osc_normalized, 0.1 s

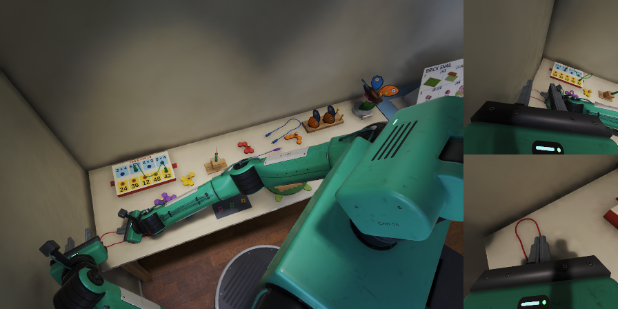R 661 237 15, 61 44 -66, 59 -81 0, 0. L 581 323 355, 75 -28 -59, -35 -94 1, 35. Base. Camera 181 268 1108, 27 -46 -85, -80 -60 6

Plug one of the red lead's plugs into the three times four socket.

[-0.002, -0.003, 0.005, 0.000, 0.000, 0.000, 0.99, 0.000, 0.000, 0.000, 0.000, 0.000, 0.000, 0.36, 0.000, 0.000, 0.000]
